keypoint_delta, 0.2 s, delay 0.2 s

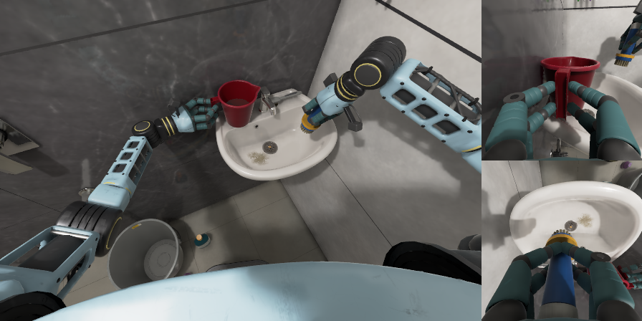R 212 434 403, -14 94 31, -92 -1 -40, 0, tips 19 -5 128, 19 5 129, -19 12 129, -19 -15 130. L -95 501 497, 85 4 52, 52 0 -85, 15, tips 19 16 130, 19 -16 130, -19 -16 130, -19 15 130. Base. Camera 1505, 0 86 51, 100 0 0

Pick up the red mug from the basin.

R500500500504500502495500498t499516490i500471479m500468478r500535478 L504499489503502495496501506t500502501i500497501m500498501r500503501 B500500500
